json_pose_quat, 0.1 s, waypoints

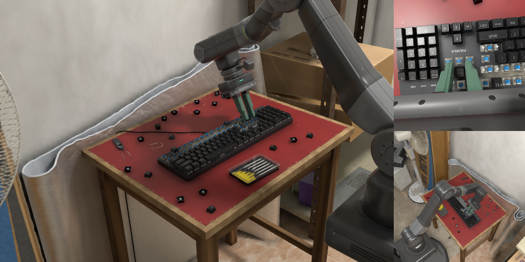R 560 -63 44, -47 3 -88, 5 100 1, 19. Base. Camera -246 918 710, 63 -60 -49, -71 -71 -5
{"arm": {"position": [0.560, -0.063, 0.044], "rotation": [0.243, -0.023, -0.970, -0.009], "gripper": 0.019}, "base": [0.000, 0.000, 0.000]}

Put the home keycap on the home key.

{"arm": {"position": [0.560, -0.063, 0.048]}, "base": [0.000, 0.000, -0.001]}
